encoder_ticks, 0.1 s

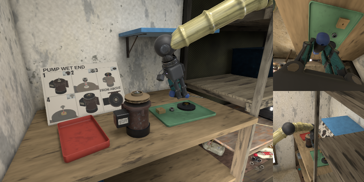R joints 130 19 37 88 116 80 -26, 826 -223 149, -2 -42 -91, 94 -32 13, 32. Torso joints 527. Camera 392 316 365, 79 -54 -30, -57 -82 -3
3531,2270,2465,3044,3368,2961,1755,32,527

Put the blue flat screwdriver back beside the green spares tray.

3476,2232,2446,3016,3356,2999,1713,0,527
